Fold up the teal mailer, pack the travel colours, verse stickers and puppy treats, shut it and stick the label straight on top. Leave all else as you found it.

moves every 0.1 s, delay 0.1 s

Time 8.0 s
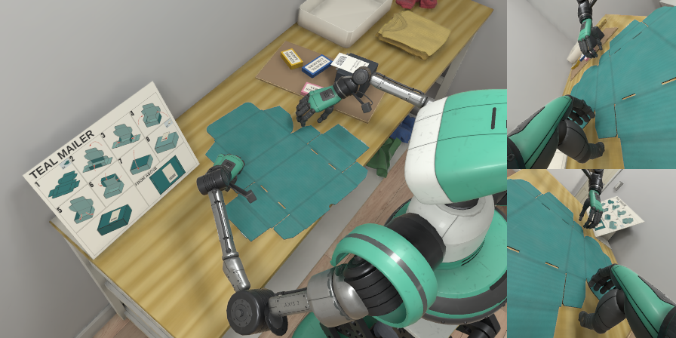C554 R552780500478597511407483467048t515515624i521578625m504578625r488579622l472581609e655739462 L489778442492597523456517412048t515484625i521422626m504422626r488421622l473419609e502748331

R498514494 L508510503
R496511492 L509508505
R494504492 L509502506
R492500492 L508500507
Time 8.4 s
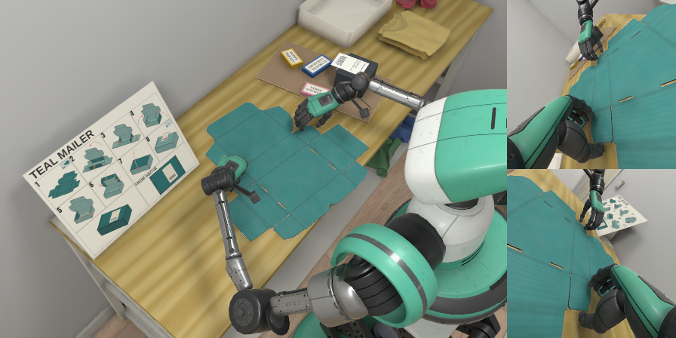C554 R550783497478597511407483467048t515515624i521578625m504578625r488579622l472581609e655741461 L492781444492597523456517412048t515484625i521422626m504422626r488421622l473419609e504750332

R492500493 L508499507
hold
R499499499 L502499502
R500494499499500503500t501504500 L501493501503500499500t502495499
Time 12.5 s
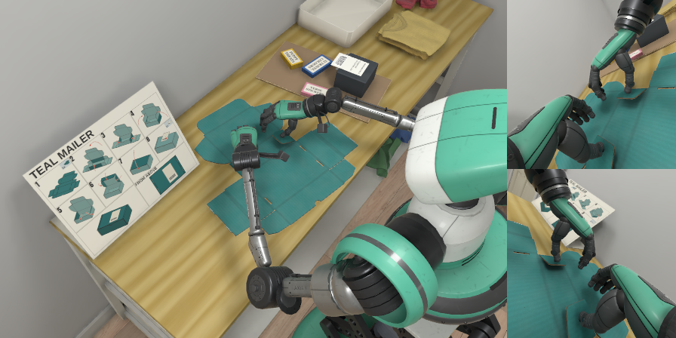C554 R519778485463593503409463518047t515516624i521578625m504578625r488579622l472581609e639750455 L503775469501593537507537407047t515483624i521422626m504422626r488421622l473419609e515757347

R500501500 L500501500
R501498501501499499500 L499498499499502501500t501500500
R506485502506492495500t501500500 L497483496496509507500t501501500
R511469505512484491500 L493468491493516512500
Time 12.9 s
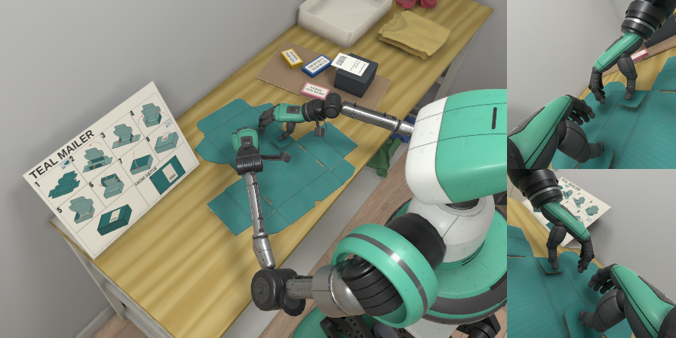C554 R519778485464593503408464518047t515517624i521578625m504578625r488579622l472581609e639748457 L503774469501593536506536407046t516483624i521422626m504422626r488421622l473419609e513755348

R516460509512484491500t500499500 L488459486493516512500t500501500
R522462510509487493500 L487460480494513510500t499501500
R532475498506488494500 L497473468495512507500
R542489484504487495500 L510488457496512504500
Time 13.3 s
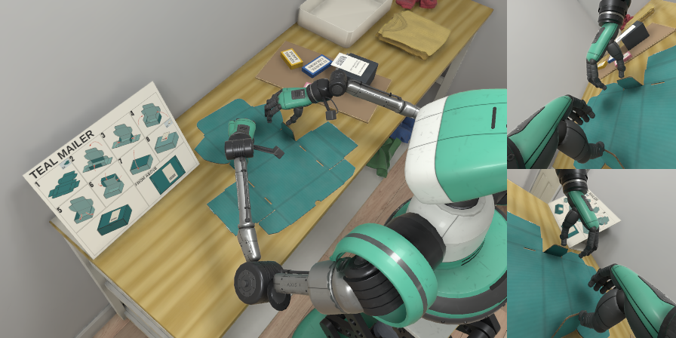C554 R527762489473596512404474492047t516516624i521578625m504578625r488579622l472581609e644739464 L498759462491596528480526406047t515484624i521422626m504422626r488421622l473419609e503747345

R547497476502487496500 L517496452496513503500
R547499475502487496500 L518497451496513502500
R547502476501489496500 L518501451496511502500
R546506476500492497500 L517506451497508501500
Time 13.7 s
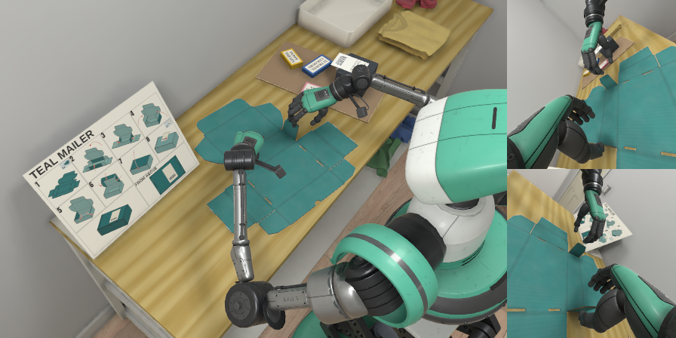C554 R547761480476596512406480473047t516516624i521578625m504578625r488579622l472581609e663735463 L505757441491596525462520410047t515484624i521422626m504422626r488421622l473419609e501746328

R545512477500495498500 L516512451498505500500
R545517478e549469487 L515516452
R545520479e547457487 L515519453
R542523480499500499500 L514523456499500500500
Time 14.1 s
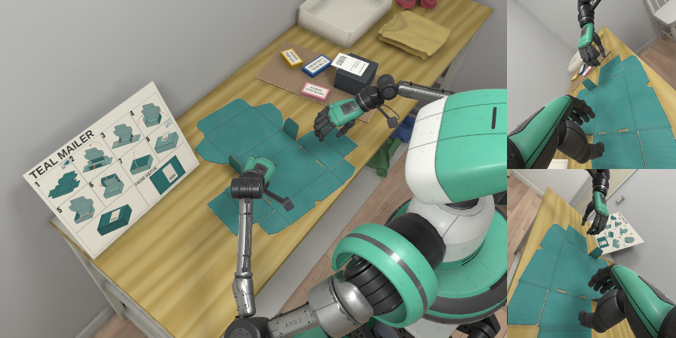C554 R567766470477597511407482467047t516516624i521578625m504578625r488579622l472581609e684721457 L512762420492597524456518412047t515484624i521422626m504422626r488421622l473419609e503743305

R531532485 L511532467
R519537491499500500500 L506538479
R509526497 L502527490
R503510500 L500510498
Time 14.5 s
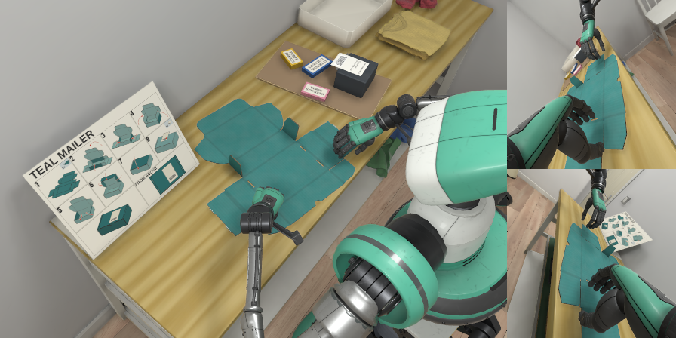C554 R579779465478597511407482467047t516516624i521578625m504578625r488579622l472581609e690712455 L516776407492597523456517412047t515484624i521422626m504422626r488421622l473419609e507739292

R500501500 L500501500
hold
hold
R495506495500501500500 L497508501500502500500
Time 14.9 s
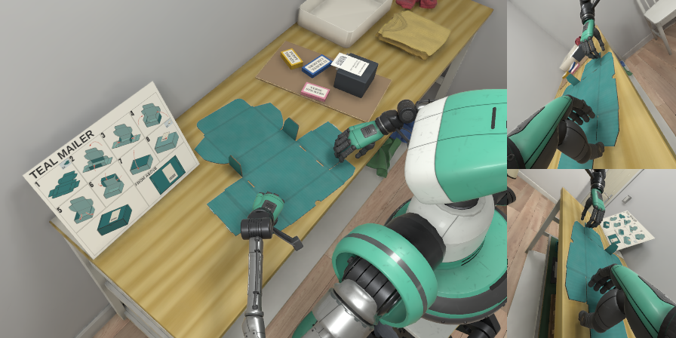C554 R579780465478597511407482467047t516516624i521578625m504578625r488579622l472581609e690712455 L516777407492597523456517412047t515484624i521422626m504422626r488421622l473419609e507739292

R490511490500503500500 L496514502500503500500
R489507490 L501511504
R491502492 L506503505
R491502492t501501500 L508500506
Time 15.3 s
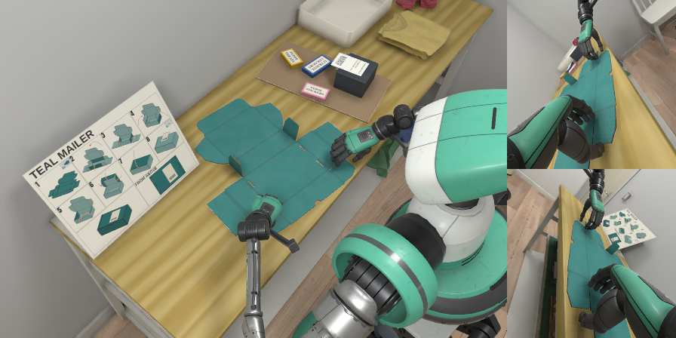C554 R575783462478597512406483469049t514515624i521578625m504578625r488579622l472581609e688719454 L516781409493597523454517413047t515484624i521422626m504422626r488421622l473419609e508741294

R492502493 L507499507
R495502496 L505499505
R498501498t503503500 L502498502
R500496498498500503500 L501493500503500498500t502495500
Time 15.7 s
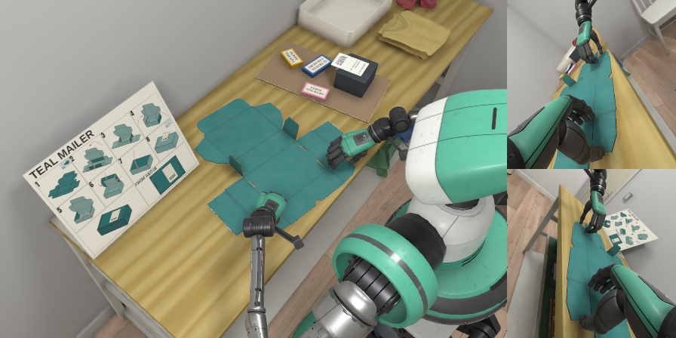C554 R573783459479597512406483469051t512512624i521578625m504578625r488579622l472581609e687722454 L518781411492597523454517413052t513489625i521422626m504422626r488421622l473419609e508743296

R501489498497500506500t505505500 L501487500505500497500t502494500
R500483498497500508500t505506500 L502482500507500496500t503492500
R499480497497500509500t505508500 L503480501509500496500t503491499
R497479495497500510500t504509500 L505479502509500495500t504490499
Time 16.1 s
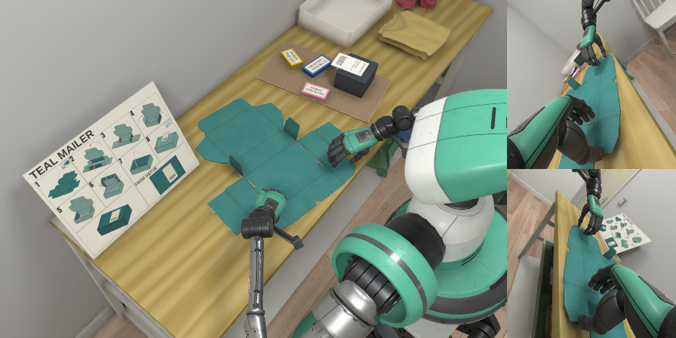C554 R573778459471595509408474470053t514510624i521578625m504578625r488579622l472581609e689715454 L518775411496595530455526415053t513490625i521422626m504422626r488421622l473419609e508740292

R496480494496500510500t504510500 L506480503509500495500t504489499
R494482493496500509500t505512500 L508482505509500495500t504488499
R494485493497500508500t505513500 L507486505508500495500t504488499
R499492500499500501500t506514500 L499493500501500499500t505488500
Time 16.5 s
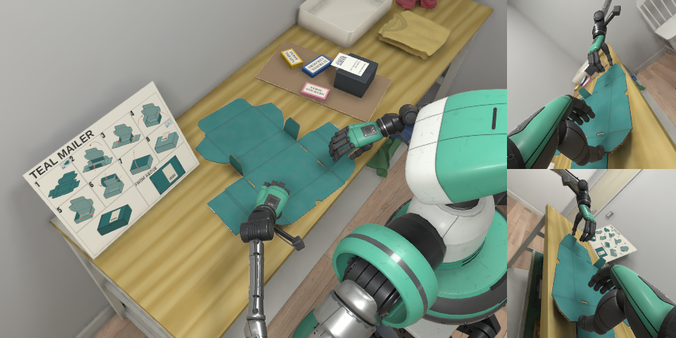C554 R571769457458591505413462471053t513511625i521578625m504578625r488579622l472581609e691709454 L521766412502591542456539419050t514487624i521422626m504422626r488421622l473419609e509739290

R506502508501500494500 L490501495494500503500t504491500
R509513513503501490500t503505499 L486512492490500505500t501499500
R511522513504501488500t498495500 L486522491488500506500t498506501
R509526509504500489500t496493500 L490527492489500505500t498507501
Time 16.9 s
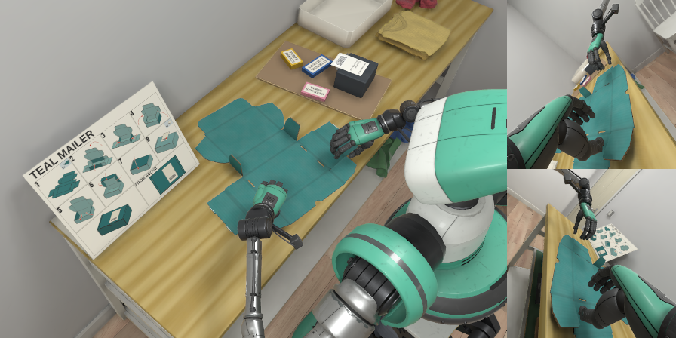C554 R574772460467594508409471470040t519523624i521578625m504578625r488579622l472581609e690710455 L517769410498594533455529415041t517478624i521422626m504422626r488421622l473419609e506737291

R506525506503500491500t497494500 L493526495492500504500t498505500
R503516503502500494500 L497516498495500503500t499503500
Rt499498500 L499505499
hold
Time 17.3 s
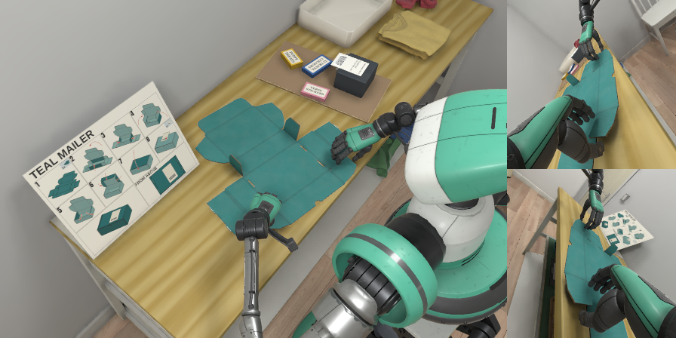C554 R576781463478597511406483469047t516516624i521578625m504578625r488579622l472581609e689717454 L514778408493597523454517413047t515484624i521422626m504422626r488421622l473419609e506738293

hold
R490502491 L510504509
R481503484500501500500 L518506517
R481493485500503501500 L517494517501498499500
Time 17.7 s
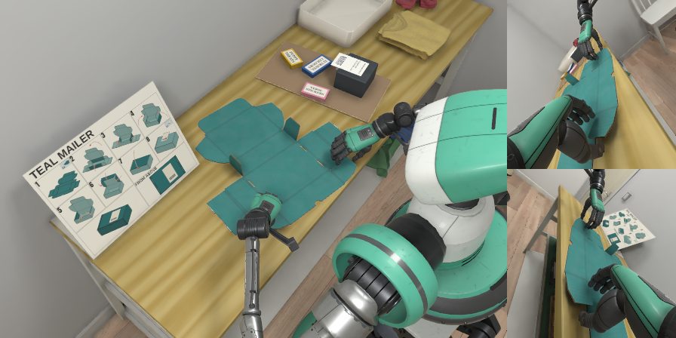C554 R574781460479597511406483470048t515515624i521578625m504578625r488579622l472581609e687723454 L517779410493597523454517413048t515485625i521422626m504422626r488421622l473419609e507742297

R486481490500505502500 L513481512502496499500
R485478488499508503500t501503500 L514478512503492499500t501497500
R482481487499511503500t502504500 L516481515503489499500t501497500
R479486486498513504500 L518486518503487497500
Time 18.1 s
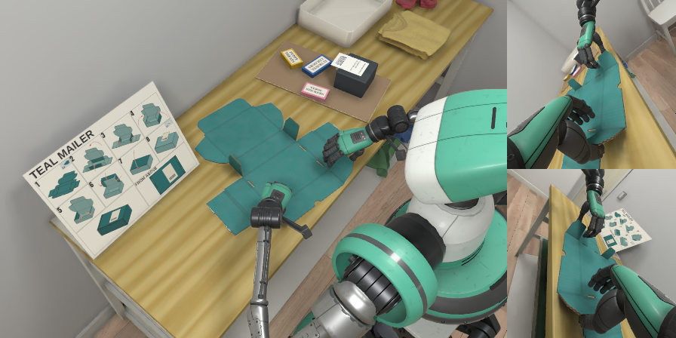C554 R566774455477597512404480479050t514514624i521578625m504578625r488579622l472581609e684729454 L523772416492596525461520410049t515486625i521422626m504422626r488421622l473419609e508748302

R477492486496514505500 L519493520504486495500t501498500
R477500486492515507500t501503500 L519501520506485492500
R478506486490516509500 L518509518507484489500t501497500e533528509
R481514488489517510500 L515517515507484487500e539526501
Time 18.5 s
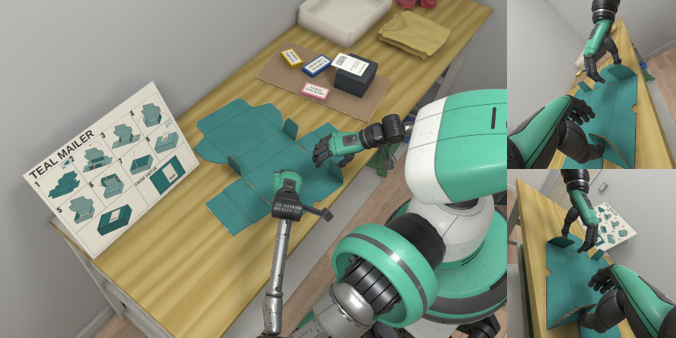C554 R557772449471595509404471502048t515515624i521578625m504578625r488579622l472581609e677744448 L531770425495595530484529406049t515485625i521422626m504422626r488421622l473419609e518759308

R485519492490516510500 L512521511507485488500t501497499
R492514496494510506500 L507515506504490493500
Lt501500500
Rt501500500
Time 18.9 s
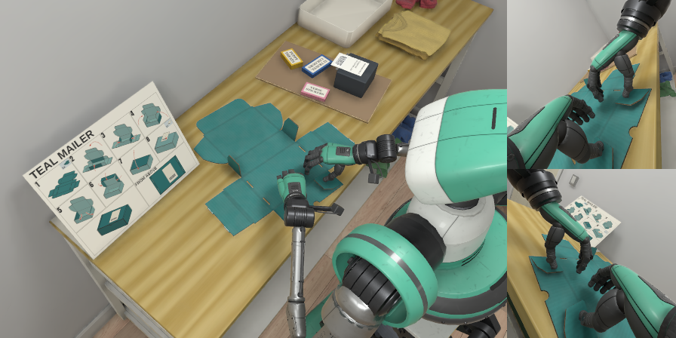C554 R551778445462593504410463523046t515517624i521578625m504578625r488579622l472581609e676753438 L535776429503593537506537407045t515482624i521422626m504422626r488421622l473419609e529765308

R501498501501498499500 L499498499500501501500t500502500
R506485502506491495500t500499500 L496484496497509507500t500502500
R511470504511484491500 L492467492493516513500t500502500
R516462509512484490500 L487459487493516513500
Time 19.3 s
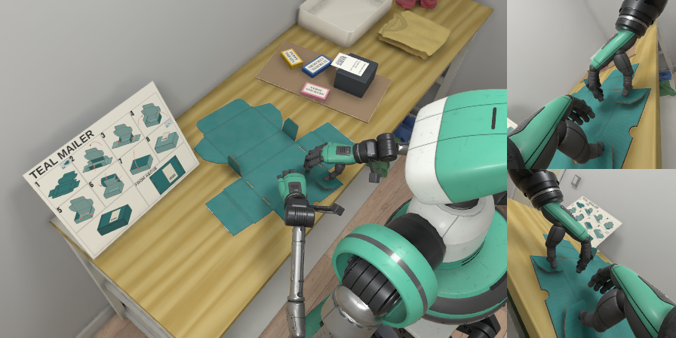C554 R553774446466594507407466513047t516517624i521578625m504578625r488579622l472581609e676746447 L534772428499594534495534406047t516484624i521422626m504422626r488421622l473419609e520761310

R521463515509486492500t499499500 L481460484494513509500t500501500
R524475528505485493500 L468472483494515506500
R523488541502483493500 L454486485494518504500
R522493550501482494500 L447493487495518502500e478474493
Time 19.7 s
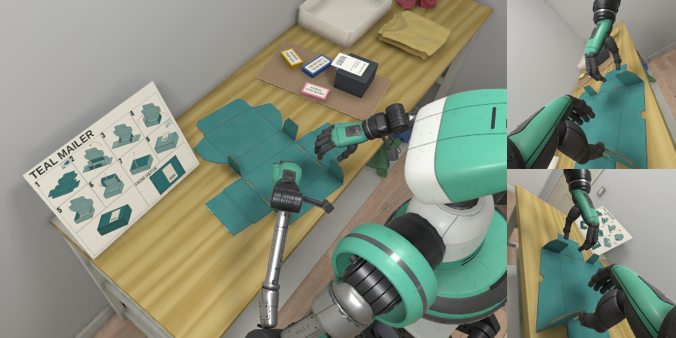C554 R562761456475596512404477488048t515516624i521578625m504578625r488579622l472581609e681727457 L523759421493596526469523408048t515485624i521422626m504422626r488421622l473419609e506748309

R521496552501483495500 L446496489495517501500e485481499
R519503550500486497500 L448503490496514500500e490488503
R516512548500491498500 L450512493498509500500
R513521546501496499500 L452522495499504500500
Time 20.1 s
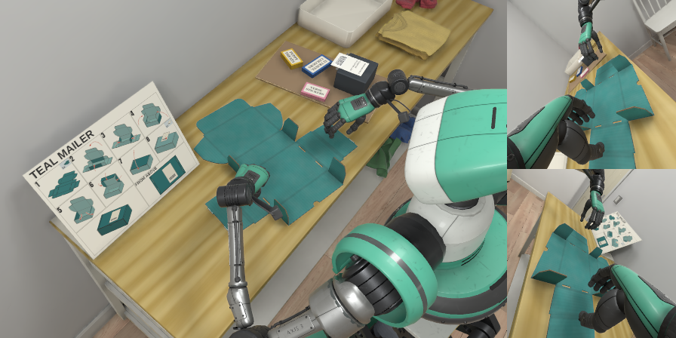C554 R571762477480598507408483466048t515516624i521578625m504578625r488579622l472581609e681724458 L500759416497598521449516416048t515485624i521422626m504422626r488421622l473419609e501742309

R510527543 L456528497
R506536532 L468538498
R503541520 L481542499
R502528509 L492528500
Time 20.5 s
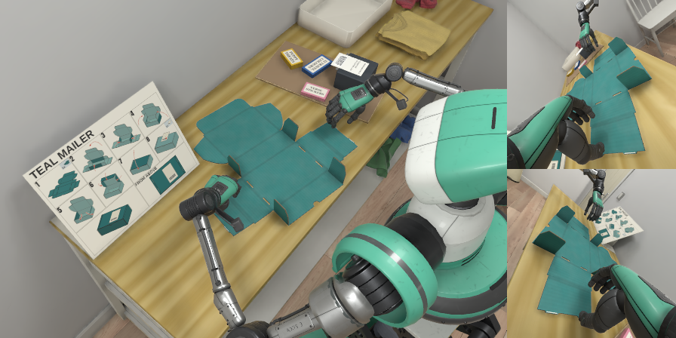C554 R575775493480598507408484464048t515516624i521578625m504578625r488579622l472581609e676732458 L484774415498598521447516417048t515485624i521422626m504422626r488421622l473419609e502745311

L498510500500500501500
R500500500
R500500499
hold
